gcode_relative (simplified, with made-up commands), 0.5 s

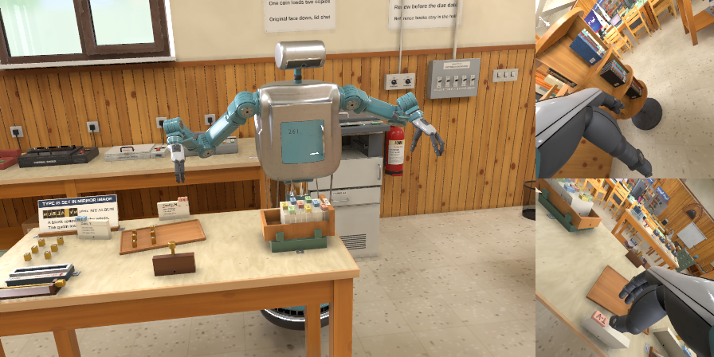R 265 -541 174, 0 -1 -100, 100 1 0, 35, tips 15 22 125, 21 72 125, 4 72 126. L 345 470 220, 0 0 -100, -85 -52 0, 96, tips 15 12 123, 21 -106 124, 4 -106 125. Base. Camera 1844 -405 631, -95 13 -30, 15 99 -5

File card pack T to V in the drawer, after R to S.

T1 G91 G1 X1.9 Y-2.8 Z-71.0 A0.1 B0.0 C-0.6 S28.9
T1 M100 (thumb) -0.4 0.6 0.1
T1 M100 (index) -0.5 -2.7 0.5
T1 M100 (middle) 0.0 -2.4 -0.6
